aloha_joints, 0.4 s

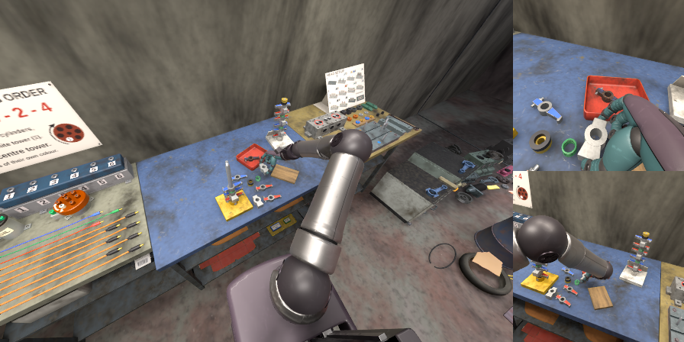R joints 47 65 29 75 33 38 -62, 632 -138 914, -8 49 -87, 98 17 1, 38, tips 14 11 124, 15 84 126, 6 43 67, -10 40 59, -21 40 54. Torso joints 754. Base. Head -19 48. Camera 17 125 1638, 63 -22 -75, -33 -94 0
[0.817, 1.134, 0.500, 1.311, 0.583, 0.662, -1.078, 0.40, 0.014, 0.011, 0.124, 0.015, 0.084, 0.126, 0.006, 0.043, 0.067, -0.010, 0.040, 0.059, -0.021, 0.040, 0.054, 0.754, 0.000, 0.000, 0.000, -0.340, 0.843]

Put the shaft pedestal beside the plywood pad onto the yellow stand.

[0.827, 0.868, 0.513, 1.436, 0.594, 0.744, -0.944, 0.24, 0.016, 0.036, 0.120, 0.017, 0.059, 0.122, 0.006, 0.043, 0.064, -0.010, 0.041, 0.057, -0.021, 0.040, 0.052, 0.754, 0.000, 0.000, 0.000, -0.338, 0.843]
